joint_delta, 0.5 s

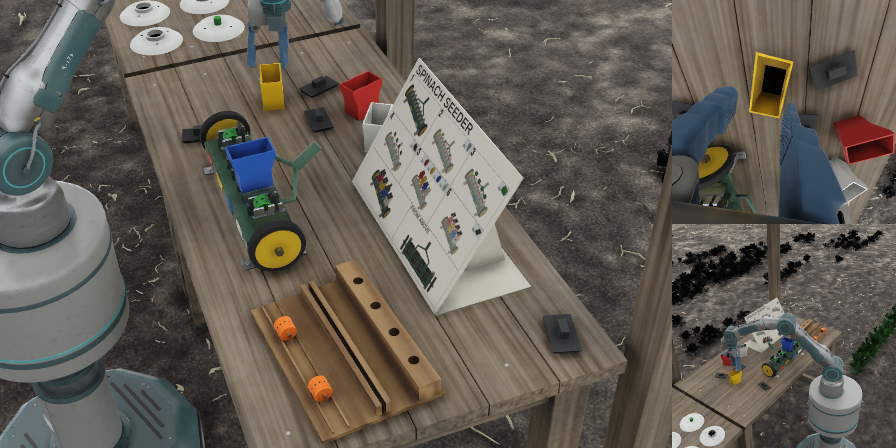R joints -1 40 73 1 66 130, 687 10 123, 1 1 -100, 77 -64 0, 56. Torso joints 115. Base. Camera -400 -1503 1196, 48 60 -64, 75 -66 -5

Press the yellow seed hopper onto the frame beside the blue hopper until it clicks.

R485530466496504478500 B500500500
